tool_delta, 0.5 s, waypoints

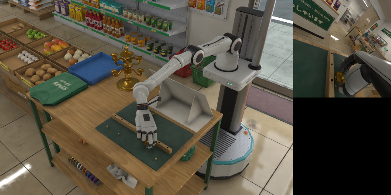R -6 1176 1127, -10 99 -7, 32 -3 -95, 40, tips 22 36 177, 34 97 178, 9 97 178, -14 57 94, -30 55 84. Base. Camera 2041, -1 61 79, 100 1 0

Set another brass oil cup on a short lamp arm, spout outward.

R501500501500500500482t501509498i500496499m500496499r500500496l501501496 B500500500
